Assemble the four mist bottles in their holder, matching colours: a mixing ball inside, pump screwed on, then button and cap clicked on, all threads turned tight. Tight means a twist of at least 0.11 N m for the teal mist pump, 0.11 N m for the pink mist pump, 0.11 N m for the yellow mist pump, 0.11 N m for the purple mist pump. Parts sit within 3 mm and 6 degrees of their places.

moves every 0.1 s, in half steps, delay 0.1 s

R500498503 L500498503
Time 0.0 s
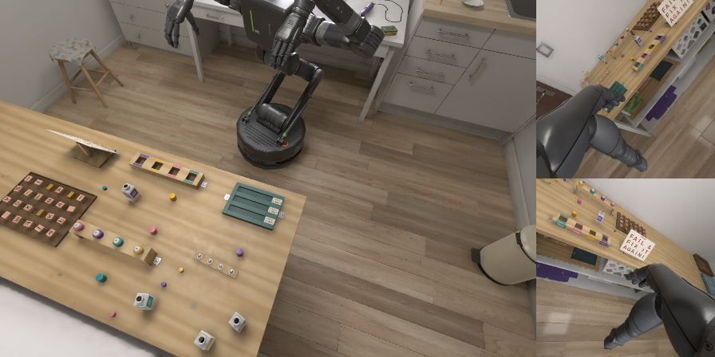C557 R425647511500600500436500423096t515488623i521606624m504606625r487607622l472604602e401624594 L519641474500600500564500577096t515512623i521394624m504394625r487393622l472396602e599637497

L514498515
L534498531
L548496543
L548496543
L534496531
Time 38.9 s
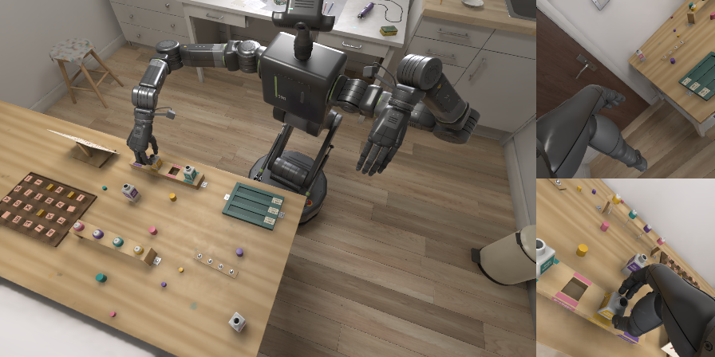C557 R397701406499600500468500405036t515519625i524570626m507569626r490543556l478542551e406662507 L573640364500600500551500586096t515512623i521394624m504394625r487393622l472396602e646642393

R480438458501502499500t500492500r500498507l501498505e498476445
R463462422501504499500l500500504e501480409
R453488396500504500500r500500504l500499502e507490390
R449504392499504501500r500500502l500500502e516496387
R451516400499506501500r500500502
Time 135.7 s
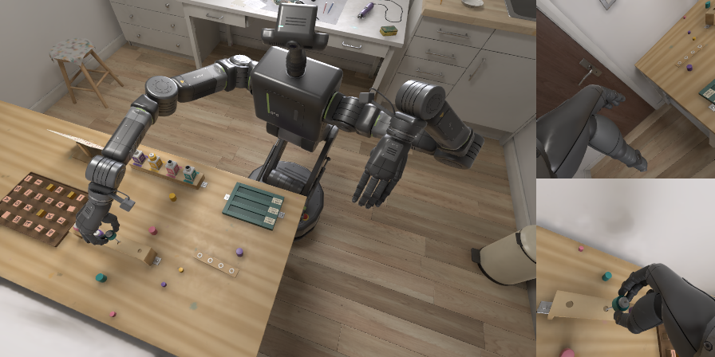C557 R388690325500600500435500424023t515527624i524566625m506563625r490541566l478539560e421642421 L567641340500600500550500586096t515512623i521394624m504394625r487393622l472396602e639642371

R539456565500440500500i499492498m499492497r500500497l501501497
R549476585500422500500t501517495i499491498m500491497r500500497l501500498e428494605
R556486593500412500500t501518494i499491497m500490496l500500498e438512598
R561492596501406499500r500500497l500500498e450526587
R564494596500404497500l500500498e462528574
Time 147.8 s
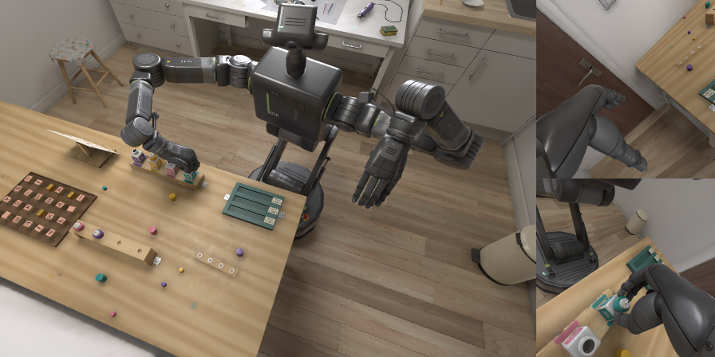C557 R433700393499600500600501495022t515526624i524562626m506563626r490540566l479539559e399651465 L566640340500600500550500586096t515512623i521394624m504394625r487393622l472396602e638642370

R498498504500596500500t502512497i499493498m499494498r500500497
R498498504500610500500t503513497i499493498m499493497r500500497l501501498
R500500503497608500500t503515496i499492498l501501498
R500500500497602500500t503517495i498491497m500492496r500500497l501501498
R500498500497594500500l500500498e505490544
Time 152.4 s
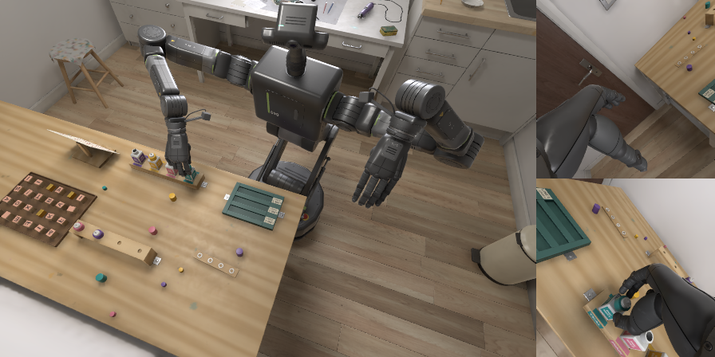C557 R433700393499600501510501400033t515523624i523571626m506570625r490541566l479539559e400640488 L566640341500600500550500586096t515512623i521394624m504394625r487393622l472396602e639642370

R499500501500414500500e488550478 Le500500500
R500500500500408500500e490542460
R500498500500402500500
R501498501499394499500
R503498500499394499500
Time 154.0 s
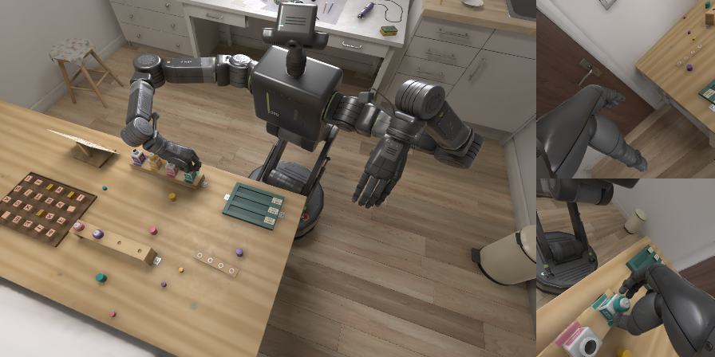C557 R433700393500600500600500498031t515524624i523570626m506570625r490540566l478539560e398652465 L566640340500600500550500586096t515512623i521394624m504394625r487393622l472396602e639642370

Rt500505500i500493500m500495500
Rt500499500i500498499m500495500
Rt500499500m500495500
R500498500500506500500t500506499i500495499m500499499
R500498500500518500500t501514497i499492499m500498499r500500498l501501498e498492515
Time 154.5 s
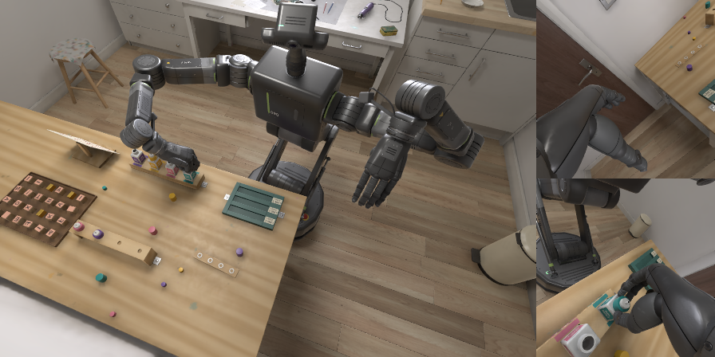C557 R433700393500600500600500504023t515525625i524563625m506562626r490540566l478539560e399652464 L566640340500600500550500586096t515512623i521394624m504394625r487393622l472396602e639642370

R499498501499544501500t501515496m500498498r500500497
R498500504499570501500t501514496i499492497m500495497l501501497
R498500504500596500500t502514496i499491497m500494497r500500497
R500498503500610500500t502515496i498490497m500493497r500500497l501500498e499496591
R499498501499608499500t503516496l500500498
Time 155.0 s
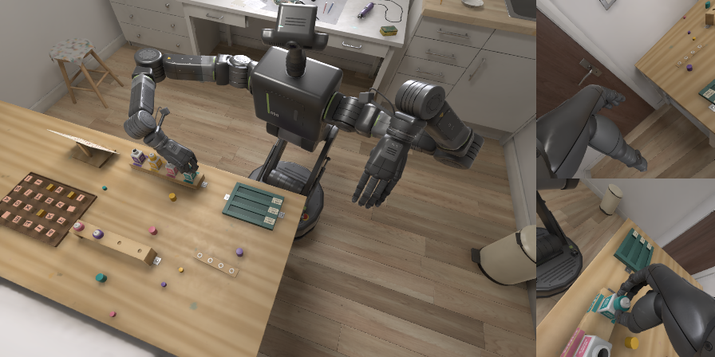C557 R433700393499600500592501460020t514528624i525562626m507563625r490540563l479540557e398652475 L566640340500600500550500586096t515512623i521394624m504394625r487393622l472396602e639642370

R500498500497600500500t503518495i498489497m499492497r500500497l500500498
R500498500499592499500t503519494i498488496l500500498e505490544
R501498501500588500500r500501497l500501498
R500498503500588500500l500501498
R499500501500588500500m500492497r500501498l500501498
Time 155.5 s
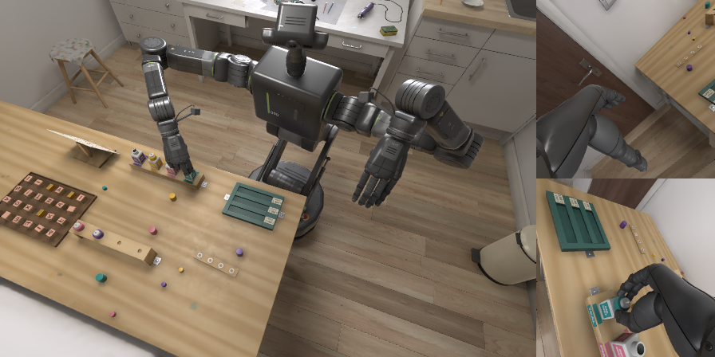C557 R433700393500600500537500407019t515529624i525562626m506563625r490540559l479540554e399650489 L566640341500600500550500586096t515512623i521394624m504394625r487393622l472396602e639642370

R497498500500592500500
R500498500500594500500
R500498500499604501500t503519494r500501499l500501499
R500500500499610501500
R500500500500616500500e515468372
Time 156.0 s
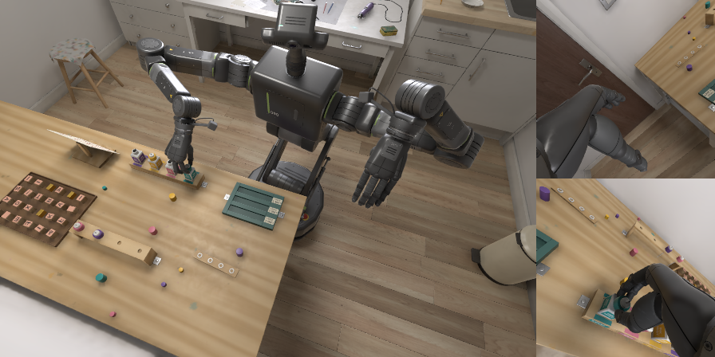C557 R433700393500600500453500412019t515529624i525562626m506563625r490541557l478541551e398647480 L566640341500600500550500586096t515512623i521394624m504394625r487393622l472396602e639642370

R500500500500620500500t504519494r500502499
R500498500501622499500e539452371
R501500501503622500500e554426387
R500498503503622500500e569402404
R500498503501622501500e570416419
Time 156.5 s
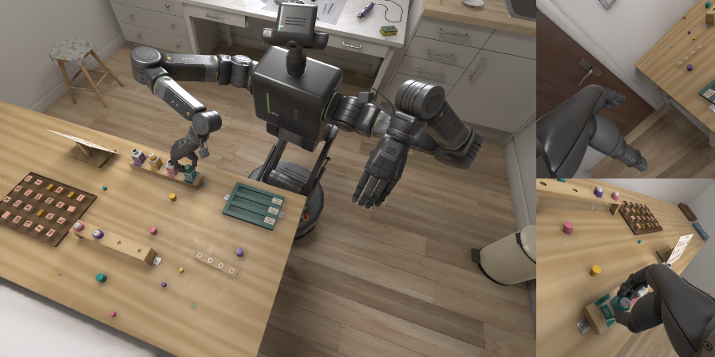C557 R433700393500600499400500493019t515529624i525562626m506563625r490543556l478542551e405636450 L566640340500600500550500586096t515512623i521394624m504394625r487393622l472396602e639642370

R499498501500612500500e559440440
R499498501500596500500e546460458
R499498501499562499500e528476477
hold
hold
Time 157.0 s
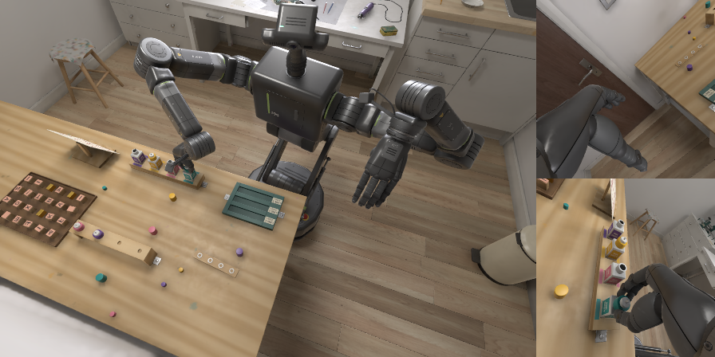C557 R433700393499600500429500570019t516529624i525562626m506563625r490543556l478542551e418622437 L567641340500600500550500586096t515512623i521394624m504394625r487393622l472396602e639642370

R500498503501500499500
hold
hold
R500498503500496500500t502511497i498493498m500496498
R500498503500492500500t500501500i500499500m500499500
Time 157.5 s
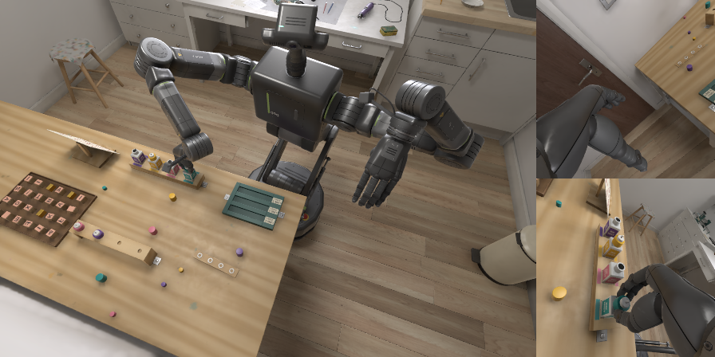C557 R433700393500600500431500572019t516529624i525562626m506562625r490543556l478542551e418622437 L567640340500600500550500586096t515512623i521394624m504394625r487393622l472396602e639642370

R500498503500484500500t500499500i500501500m500501500
R500498503500474500500t500499500i500501500m500502500
R500498503500450500500t500499500i500502500m500502500
R499498501499428499500t500498500i500502500m500503500e490486531
R497498503499412499500t500495500i500507499m500506500r500499502l500499501
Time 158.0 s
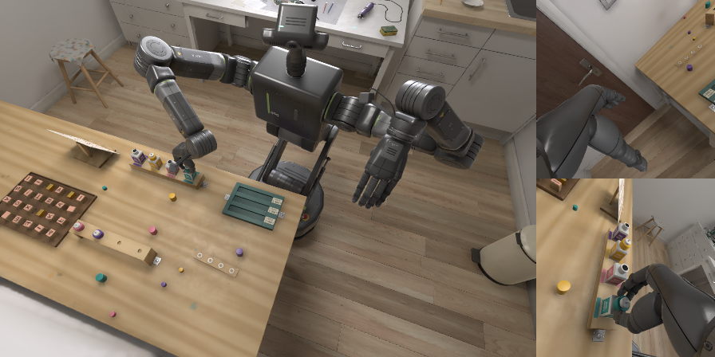C557 R433700393500600501418499557024t516526625i525564626m506565625r490543556l478542551e417621438 L567641340500600500550500586096t515512623i521394624m504394625r487393622l472396602e639642370

R498498504500408500500t499497500i499506499m500505500r500498506l501498505
R500498503499406501500r500498504l500499504e471498563
R500498503499406501500i499501500r500497504l501498504
R500498503500408500500r500498504l501499504e454534583
R498500504500418500500l501499504
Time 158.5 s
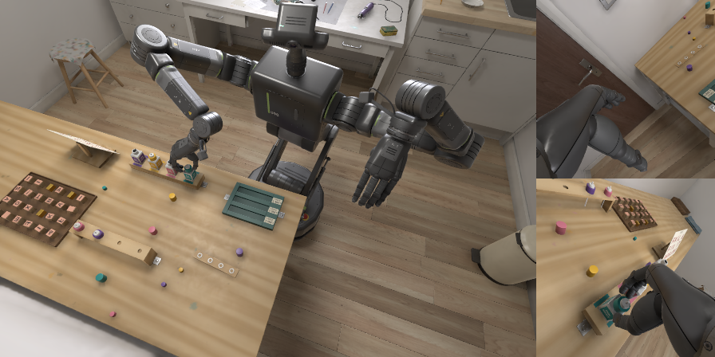C557 R433700393500600500402500482033t515523625i524571625m506570625r490541561l478540555e411620452 L567640340500600500550500586096t515512623i521394624m504394625r487393622l472396602e639642371

R497500503500448500500
R499498501500478500500t500501500r500500502
R500498500l500500501
Rr500501501
Rr500501501
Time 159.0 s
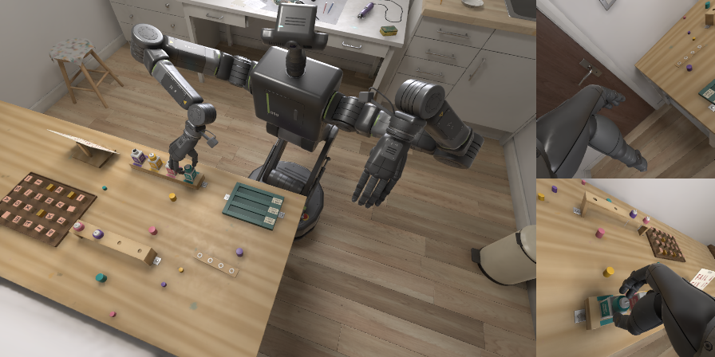C557 R433700393500600500416500445033t515523625i523571625m506570625r490539565l479539559e405626464 L566640341500600500550500586096t515512623i521394624m504394625r487393622l472396602e639642370

hold
hold
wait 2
R498500504500492500500t500506500i500495500m500495500
R498500504499486499500
R498500504499488499500t500506500i500495500m500495500
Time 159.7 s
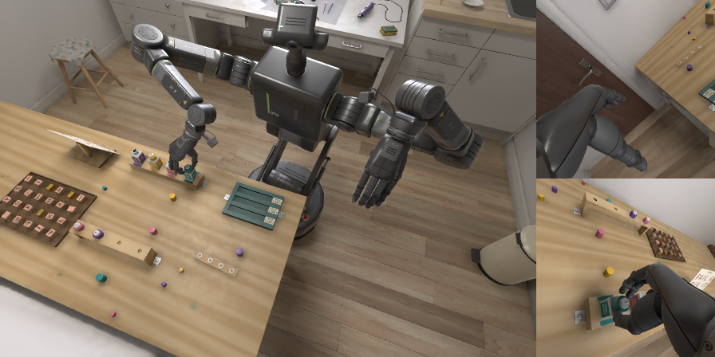C557 R433700393500600500417500444030t515525625i523570626m506569625r490540566l479539560e405626464 L567640340500600500550500586096t515512623i521394624m504394625r487393622l472396602e639642370

Rt500505500i500495500m500495500
Rt500500499i500499500m500498500
Rt500509498i500496499m500497499r500500499l500500499
R500498500500508500500t501518494i499492497m500494497r500500497l500500497
R499498501500520500500l501500497
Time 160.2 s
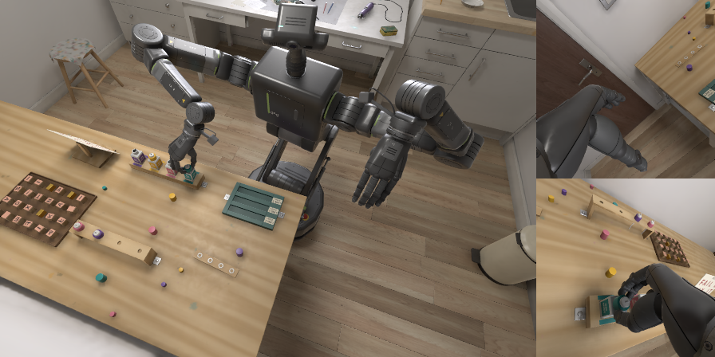C557 R433700393500600500420500440022t515528625i524565626m506564625r490540566l479539559e404627467 L567640340500600500550500586096t515512623i521394624m504394625r487393622l472396602e639642370

R499498501500540500500t502518495i499491498m499493498r500500497
R499500501500560500500m499493497r500500497l501501497e524482434
R500500500500572500500t505518495m499492497
R500498500500576500500t508520494i498490497r499500497l500500498
R500498500500576500500t511523492i497488496m500493497r499500497l500500498e528490436
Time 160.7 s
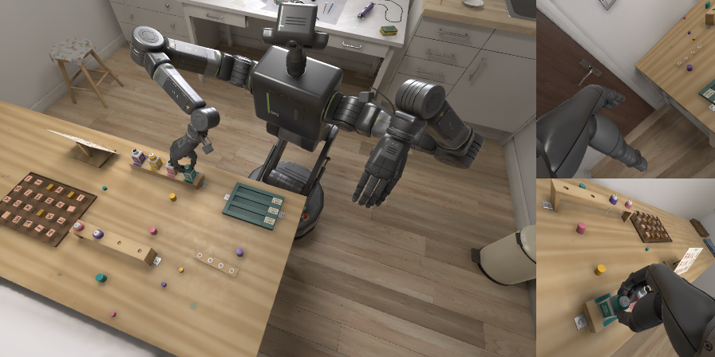C557 R433700393500600500404500474018t510530624i525564626m506562624r491540561l479540555e408624455 L567640341500600500550500586096t515512623i521394624m504394625r487393622l472396602e639642370

R500498500500576500500t514523492i497487495l500500498
R500498500500570500500t514522492i497485495m500492497r500501498l500501498
R499498501500562500500t514522493r500501498
R499498501500556500500
R499498501500550500500t516522492r500501499l500501499
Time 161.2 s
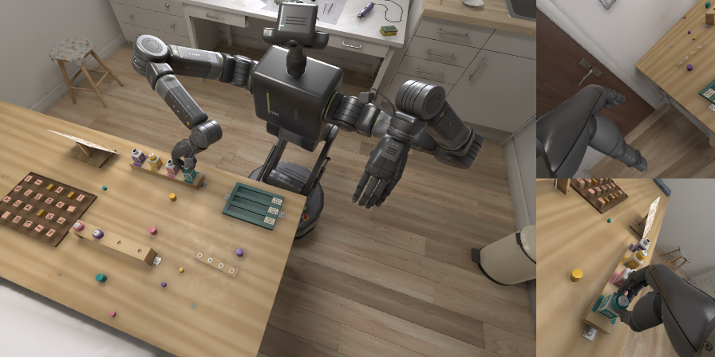C557 R433700393500600500405500533014t508534623i526564626m506560624r490541557l479540552e413624443 L567641340500600500550500586096t515512623i521394624m504394625r487393622l472396602e639642370

R497500500500544500500i496483494m500497499e512498481
R497500497500540500500
R496500498500538500500t516519493i496482494m500500501r500502499e515488486
R496500498497534500500e515486489
R494498497497522500500t517517494m500498499
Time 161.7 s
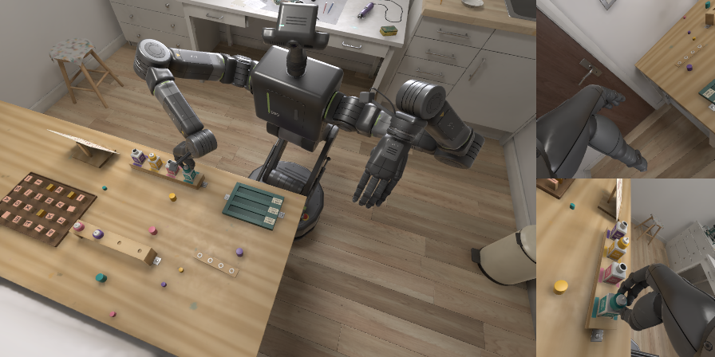C557 R434700394500600501424499565008t509537622i525564626m506555622r490542556l478541551e416624438 L567640341500600500550500586096t515512623i521394624m504394625r487393622l472396602e639642370

hold
R493500495
Ri495481493
hold
Rt509508498i498490497
R494498497t501500500i501500500
Rt500499500i501501500m500501500
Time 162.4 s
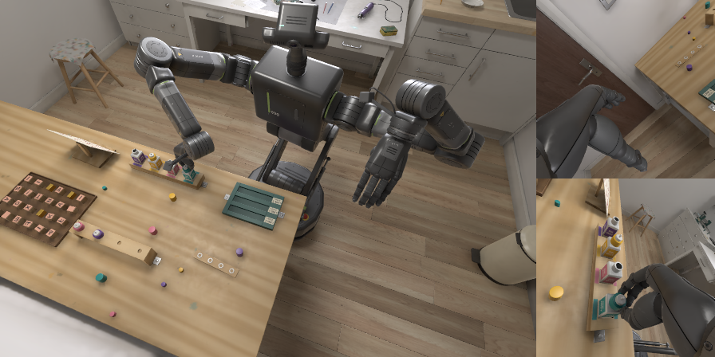C557 R434700394500600500430500572007t509538622i524565626m506553621r490543556l478541551e417622437 L567640341500600500550500586096t515512623i521394624m504394625r487393622l472396602e639642370

R494496497t501498500i501502500m500502500
R494488497t502498500i501502500m500503500
R496472498t503497500i500503500m500504500
R496466498500484500500t505490501i499507500m500512502r500498504l500500502
R497470500500456500500t507487501i499504499m501515502r500499503l500499503
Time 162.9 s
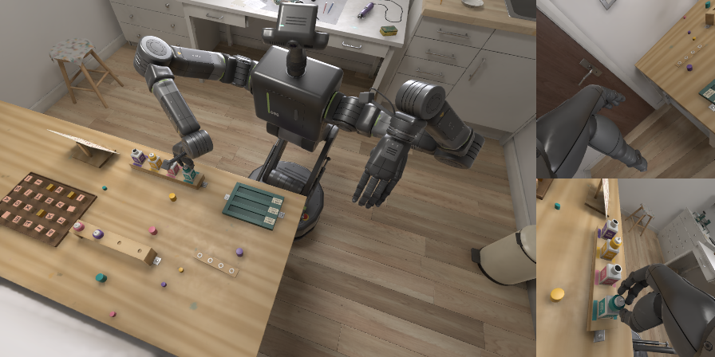C557 R433697393500600500430500572015t509533623i525569626m506558622r490543556l478541551e417621438 L567640340500600500550500586096t515512623i521394624m504394625r487393622l472396602e639642370

R500482503500430500500t505491501i499501499m501512502r500498507l501498506e495480532
R500492503500416500500m500505502r500500504e487484542
R498498504500412500500t501500501r500500504l500500503e478494550
R500498503500412500500r500500502l500500502
R500504503500426500500l500500502
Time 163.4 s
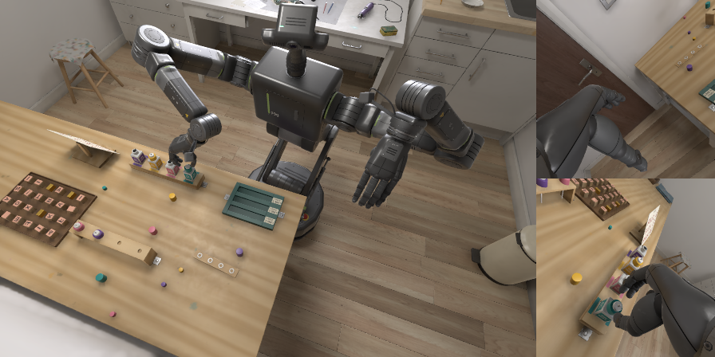C557 R433694393500600500401500516034t515523624i524571625m506571625r490541563l478540557e415618446 L567640340500600500550500586096t515512623i521394624m504394625r487393622l472396602e639642370

R500516503500446500500r500500502
R499526501500470500500r500499502
R499532501500486500500e493514498
R499524501e497508494
R500512503e500500497
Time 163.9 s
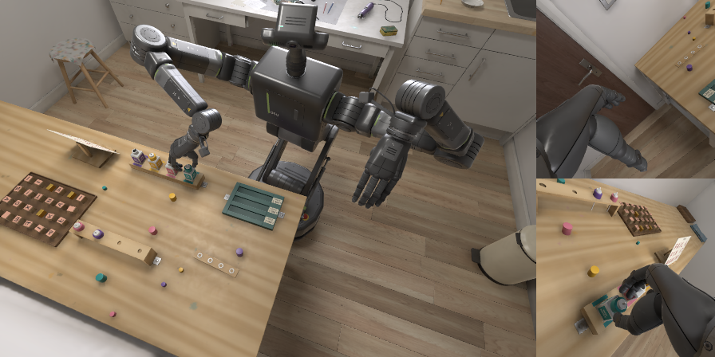C557 R433699393500600500402500482033t515523625i524571625m506571625r490540566l478540559e410621453 L566640340500600500550500586096t515512623i521394624m504394625r487393622l472396602e639642370

R500502503499502499500
hold
hold
R500498500500492500500t500503500i500497500m500497500
R501498501500486500500t500505500i500495500m500495500
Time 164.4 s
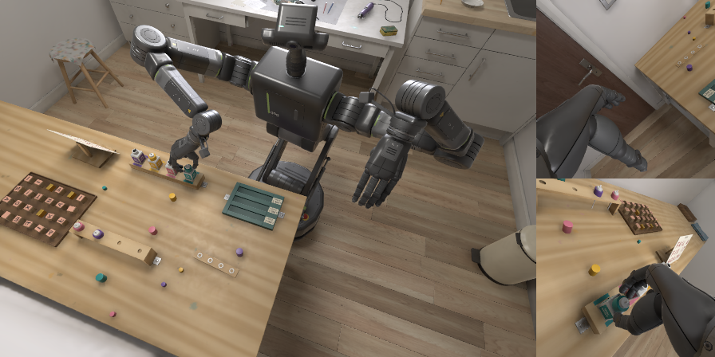C557 R433700393500600500402500482033t515523625i524571625m506571625r490540566l478540559e410621453 L567640340500600500550500586096t515512623i521394624m504394625r487393622l472396602e639642370

R500500503500488500500t500505500m500495500
Rt500505500i500495500m500495500
Rt500505500i500495500m501495500
Rt500500499i500495500m501495500
R501498501500508500500t500505499i499498500m500498499
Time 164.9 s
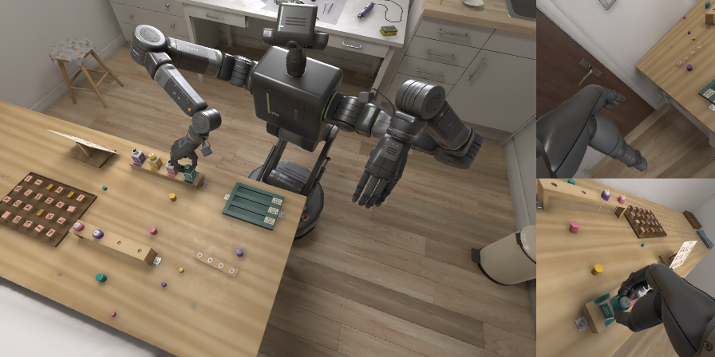C557 R433700393500600500403500475021t515528625i524565626m506564626r490540566l478540559e410622454 L567640340500600500550500586096t515512623i521394624m504394625r487393622l472396602e639642370

R500498503500518500500t501515496i498495498m499495497r500500498l501500499
R500498500500532500500t502524493i498492497m499492496r500500497l501500497
R499498501500546500500t503524491i498490496m500490495
R499498501500554500500t504523492i499489497m500488496r500500497l500500498
R500498503500556500500t506523492m499487495r500500497l500500498e518498461
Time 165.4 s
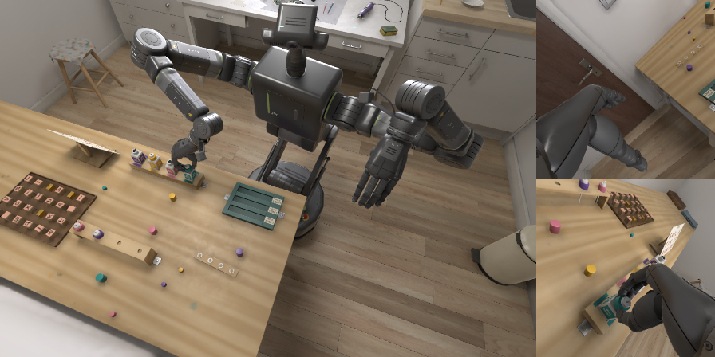C557 R433700393500600500400500500019t511531624i524563625m507565625r491540563l479540556e411622449 L567640340500600500550500586096t515512623i521394624m504394625r487393622l472396602e639642370

R500498503500556500500t509522493i498490497l500500498
R500498503500556500500t511522492m499486494r500500497l500501498
R500498503500554500500
R498498504500550500500t512523492m500489495r499501497l500501498e514500476
R498498504500544500500
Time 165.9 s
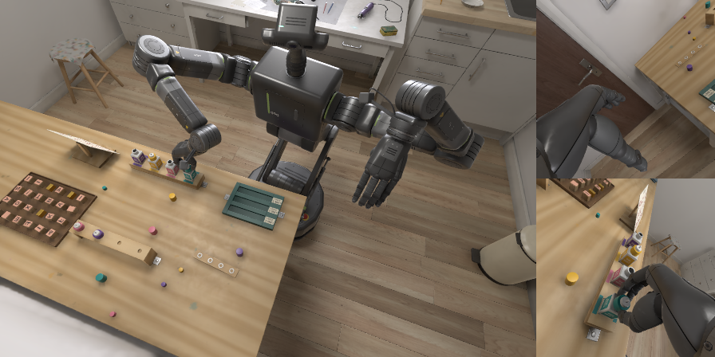C557 R433700393500600500409500541017t509531624i525563625m506563625r491540559l479540554e415622441 L567640340500600500550500586096t515512623i521394624m504394625r487393622l472396602e639642370

R499498501499540499500t514523492i497489496l500501498
R499498501499536499500t516523492r500501498l500501498
R499498501500532500500t514521493i497485495m500495498
R499498501500522500500
Rt514520493r500502499
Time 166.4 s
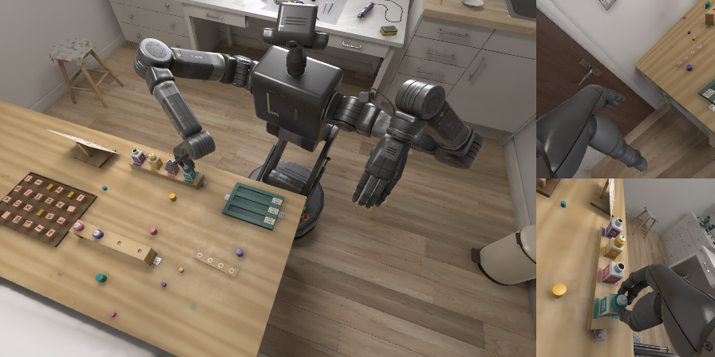C557 R433700394500600500429500570012t510534623i525565626m506556622r490542556l478542551e417623437 L567640341500600500550500586096t515512623i521394624m504394625r487393622l472396602e639642370

Ri496482494m500500501
R496500498
Rt513517494i497483495m500498499
Rt507509498i499492498m500498499
R496498498t500501500i501500500m500500499
Rt500499500i500501500m500502500
R496496498t501499500i500501500m500503501
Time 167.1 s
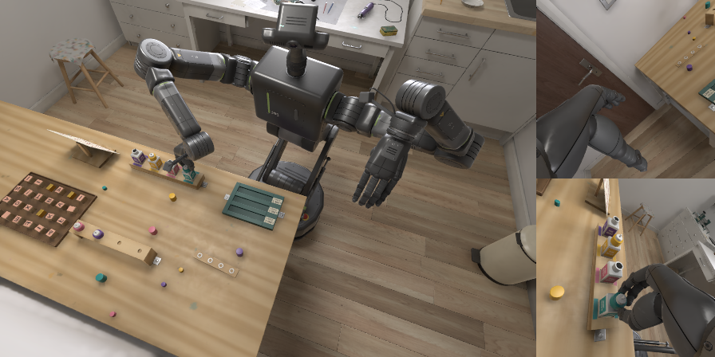C557 R434700394500600500431500572013t510534624i524567626m506555622r490543555l478542551e417623437 L567640341500600500550500586096t515512623i521394624m504394625r487393622l472396602e639642370

R497486500t502498500i500502500m500503501e504488504
R497470500t502498500i500502500m500504501e515466508
R497452500t503491500i500507499m500513501r500498504l500499503e521454514
R499438501t503490500i500505499m501515501r500499503e519456518
R500440503t502492501i500502500m501510502r500498507l501498506e522456518
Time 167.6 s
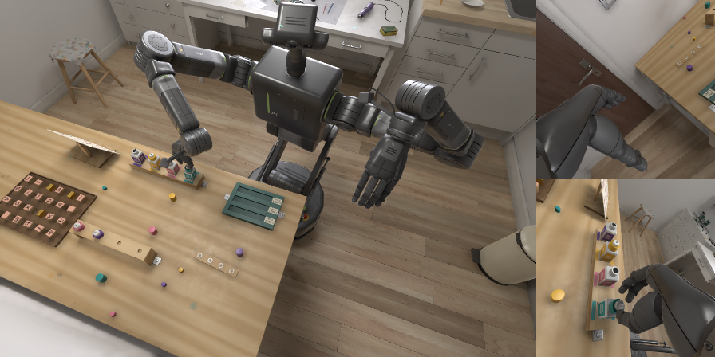C557 R433694393500600500431500572027t513527624i524572626m506565624r490542557l478541552e419618438 L566641340500600500550500586096t515512623i521394624m504394625r487393622l472396602e639642370

R500448503i500499500r500499504l500499503e521460516
R498466504m500500501l500500503e515474510
Rt501500500i500499500r500500502l500500502
hold
Rr500500502
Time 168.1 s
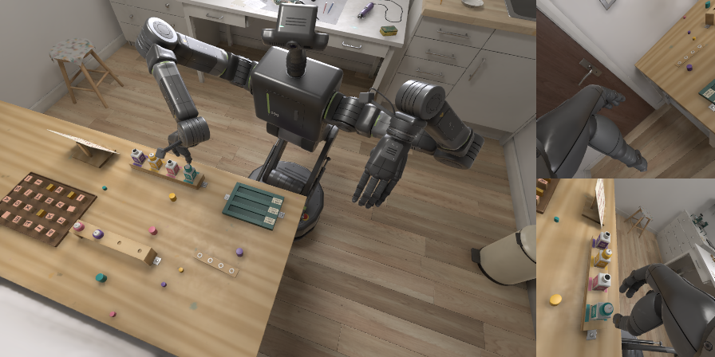C557 R433685393500600500430500572036t514521625i524572625m507572625r490541563l478540557e423610442 L567641340500600500550500586096t515512623i521394624m504394625r487393622l472396602e639642370

Rr500500502l501500501
hold
Rr500500502 B499495502
Rl500499501 B498487507
B497476512
B497466516
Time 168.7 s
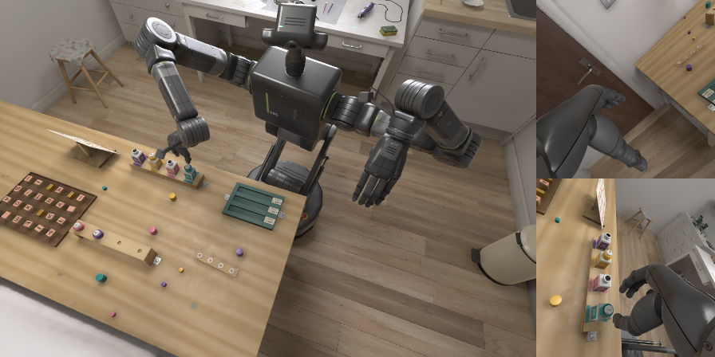C557 R432685394500600500429500571036t515522624i524572626m506572625r490541566l479539559e421610442 L566641342499600500549500587096t515512623i521394624m504394625r487393622l472396602e637642373

B496458520
B495450524
B494444527
B494438530
B494434533
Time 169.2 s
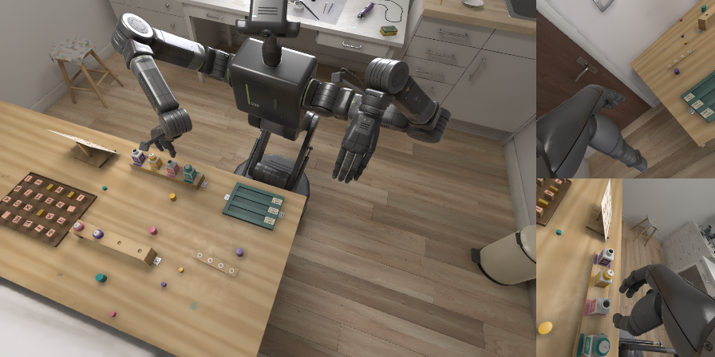C557 R416685400500600500424500565036t515522624i524572626m506572625r490541566l479539560e404610447 L554641361500600500542500591096t515512623i521394624m504394625r487393622l472396602e625642394

B493432533
B493431533
B494432533
B494432534
B494435532
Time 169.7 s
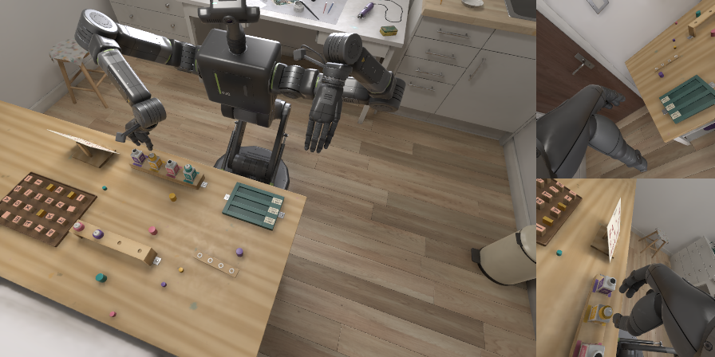C557 R394685407500600500416500555036t515522624i524572626m506572625r490541566l479539560e376610451 L536640385500600500530500595096t515512623i521394624m504394625r487393622l472396602e602642426

B494440529
B494446526
B495453523
B496461519
B497470515
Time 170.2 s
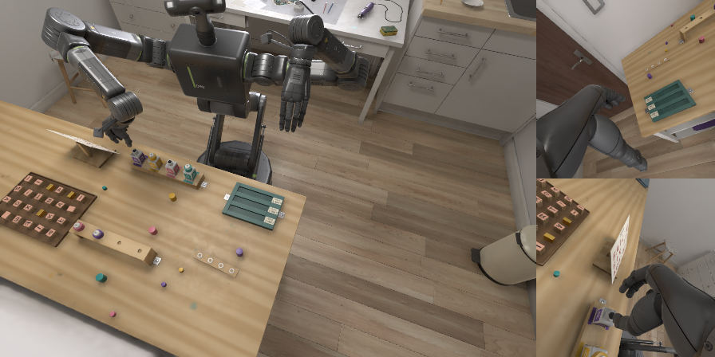C557 R375685410500600500411500546036t515522624i524572626m506572625r490541566l479539560e352610452 L518640402500600500520500598096t515512623i521394624m504394625r487393622l472396602e579642451

B497479510
B498489506
hold
hold
hold
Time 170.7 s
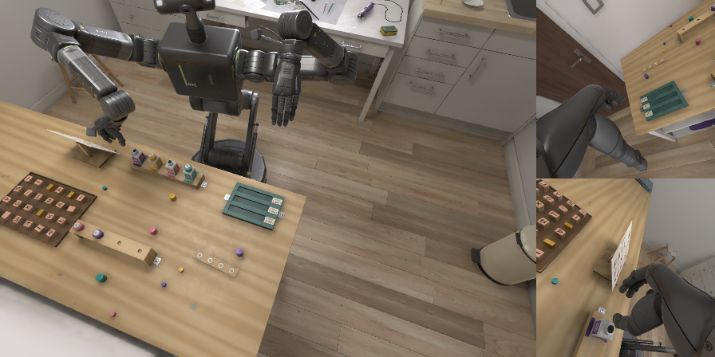C557 R371685410500600500410500544036t515522624i524572626m506572625r490541566l479539560e345610452 L514640406500600500518500598096t515512623i521394624m504394625r487393622l472396602e572642459

hold
hold
hold
hold
hold
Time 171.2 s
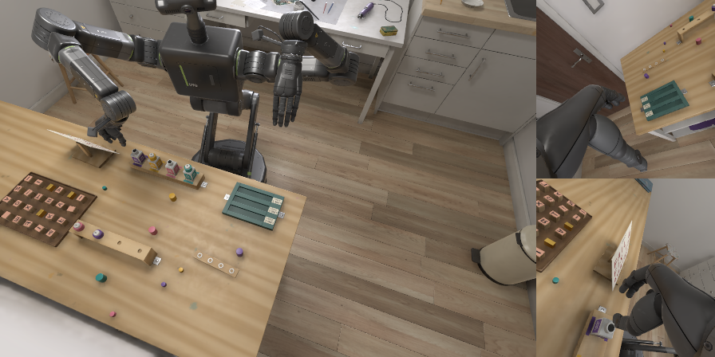C557 R371685410500600500410500544036t515522624i524572626m506572625r490541566l479539560e345610452 L514640406500600500518500598096t515512623i521394624m504394625r487393622l472396602e572642459

R495486486500488500500t500498500i500502500m500503500
R490478466500470500500t500495500i500505500m500506500
R481482436500446500500t500495500
R475496411500426500500
R471508396500416500500e486520494
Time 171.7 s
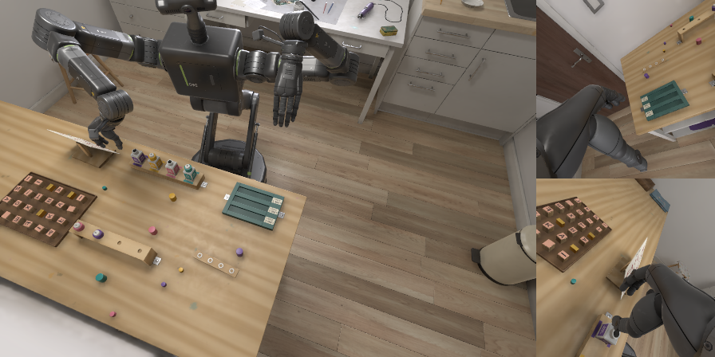C557 R370682403500600500403500525044t515518624i524576626m506577625r490541566l479539560e345611452 L515640406500600500518500598096t515512623i521394624m504394625r487393622l472396602e572642459

R470514388497410500500e480522496
R470516388497408500500e469536496
R472516390497408500500e456556494
R470518388499408499500e458562493
R469518387497408500500e468556492
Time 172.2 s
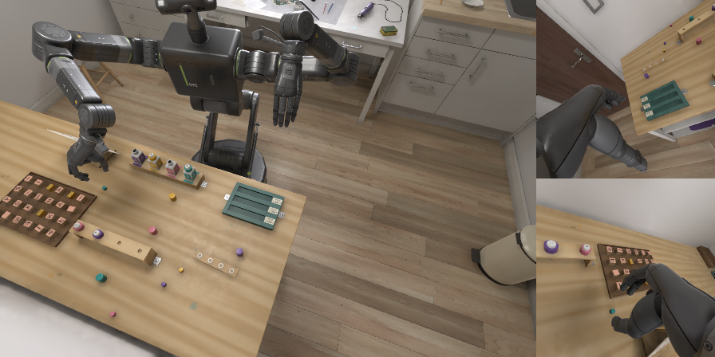C557 R362686373500600501416501445046t515517624i524577626m506578625r490541566l479539560e339619450 L515640406500600500518500598096t515512623i521394624m504394625r487393622l472396602e572642459

R470518388497410500500e478552491
R472520393497410500500e488556481
R474522401496418498500
R476524413496428498500
R480530428496442498500
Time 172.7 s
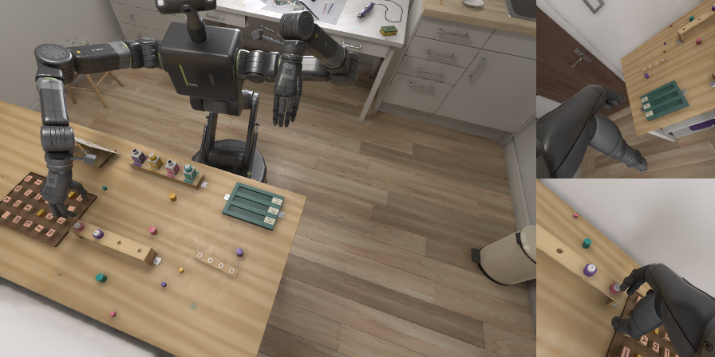C557 R356691347500600501475501403046t515517624i524577626m506578625r490541566l479539560e335633445 L515640406500600500518500598096t515512623i521394624m504394625r487393622l472396602e572642459

R486536453496460498500
R494530476497478500500
R496516493
R499502499499498499500
hold
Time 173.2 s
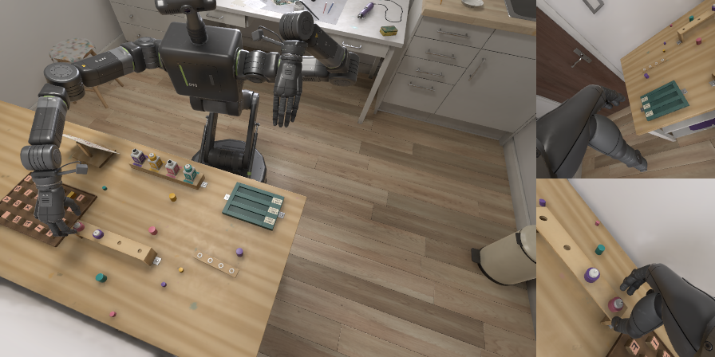C557 R353698338499600500500500400046t515517624i524577626m506578625r490541566l479539560e338645439 L514640406500600500518500598096t515512623i521394624m504394625r487393622l472396602e572642459

hold
R497512500t500504500i500497500m500497500
R497526497t500507500i500494500m500495500
R497532500m500495500
R497526500t500505500i500494500m500495500
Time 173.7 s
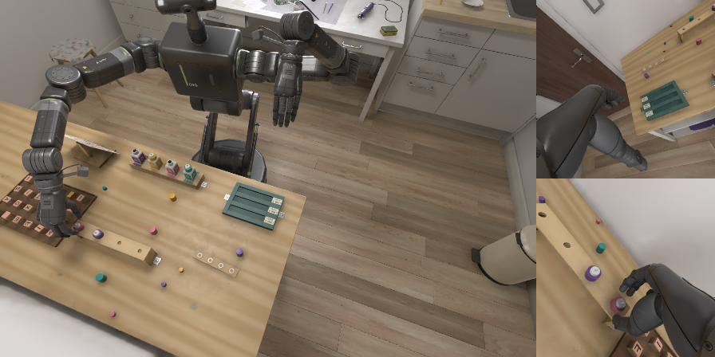C557 R353701337500600500500500400040t515520624i524574626m506575625r490541566l479539560e338647438 L515640406500600500518500598096t515512623i521394624m504394625r487393622l472396602e572642459

R499514501t500504500i500494500m500495500
Rt500504500i500494500m500495500
Rt500504500i500494500m500495500
Rt500504500i500494500m500495500
Rt500505500i500494500m500495500
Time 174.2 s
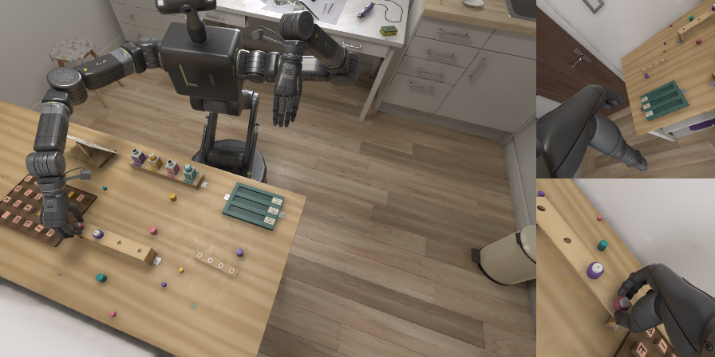C557 R353705337500600500500500400025t515527624i524565626m506567625r490541566l479539560e338649438 L515640406500600500518500598096t515512623i521394624m504394625r487393622l472396602e572642459

R500494503t500499500i499499500m500495500
R500474503i499500499m500494500
R499448501t501509497i499494498m500497498r500500499l500500499e504476502
R497428503t502518495i499490497m500496497r500500497l501500497e506466503
R498420504t502519495e508462503
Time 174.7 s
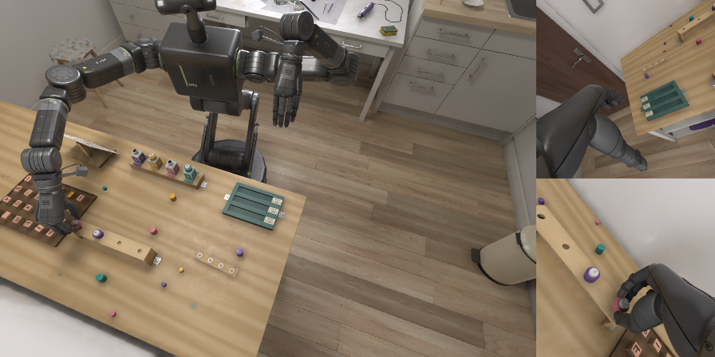C557 R353700337500600500500500400021t515526625i524562625m507561626r490541566l479539559e339647438 L514641406500600500518500598096t515512623i521394624m504394625r487393622l472396602e572642459

R503410506500496500500t502516496m499495498r500500497l501501497
R511410515500488500500i498490497r500500497l501500497
R537428540500460500500m499493497l500500498
R564452569500428500500t502516496r500500497l500500498
R580474587500410500500t502517495i498489497r500500497l500500498e459506530
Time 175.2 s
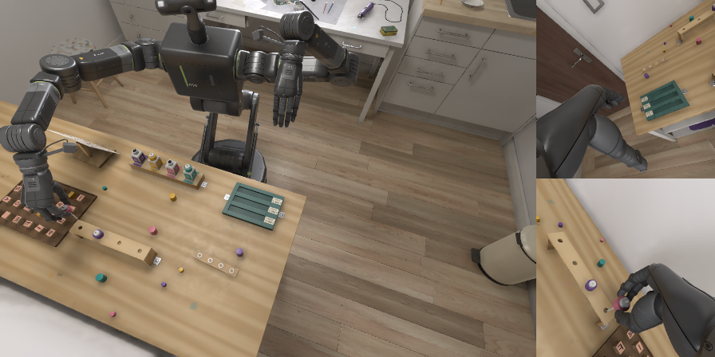C557 R358679342500600500518500402019t514528624i524562626m506562625r491540561l479539555e338638441 L515640406500600500518500598096t515512623i521394624m504394625r487393622l472396602e572642459

R584484591500406500500t503519494m500493497l500501498e469510523
R586492590501406499500t503521493i498487496m500492497r499501497l500501498e483518511
R587496588501404499500e494520500
R587496588501404499500t503521494l500501499 L499498501
R589496590501404499500r500501499
